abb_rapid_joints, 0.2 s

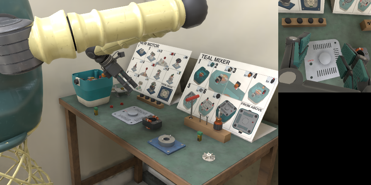R joints 102 22 65 129 54 94 132, 616 -3 949, 61 -23 -76, -35 -94 0, 68. Torso joints 681. Camera -146 -1010 1383, 59 73 -35, 78 -63 0
MoveAbsJ [101.5,21.7,65.2,129.5,53.5,94.5,132.3], vmax, fine, tool0;
g_MoveTo 68.2;
Set_torso [681.1];

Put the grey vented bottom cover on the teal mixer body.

MoveAbsJ [99.7,20.6,65.4,127.0,56.3,98.8,138.8], vmax, fine, tool0;
